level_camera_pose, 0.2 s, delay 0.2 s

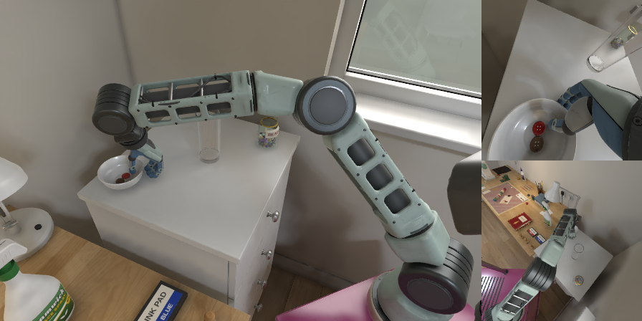R -238 561 597, -37 92 -10, 75 36 55, 26, tips 13 20 105, 18 58 105, 2 58 105, -11 58 102, -23 61 92. Camera 1465, 2 66 75, 100 -4 0
R441640399463592490575536555026t500500500i500500500m500500500r500500500l500500500

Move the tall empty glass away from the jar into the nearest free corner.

R441640399463592490575536555030t500496500i500504500m501505500r501505500l500504500
